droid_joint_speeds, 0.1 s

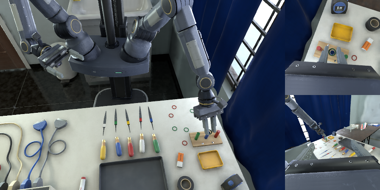R joints 18 11 1 137 90 64 26, 388 -89 1080, 48 88 -7, 88 -48 -2, 110. L joints 8 38 -34 93 53 12 120, 551 499 879, 53 22 -82, 38 -93 0, 23. Torso joints 503. Camera 981 223 1616, -64 -2 -77, -4 100 0

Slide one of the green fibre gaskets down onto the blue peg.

[0.00, 0.00, 0.00, 0.00, 0.00, 0.00, 0.00, 0.00, 0.16, 0.05, 0.20, -0.01, 0.07, -0.12, -0.13, 0.80, 0.000]
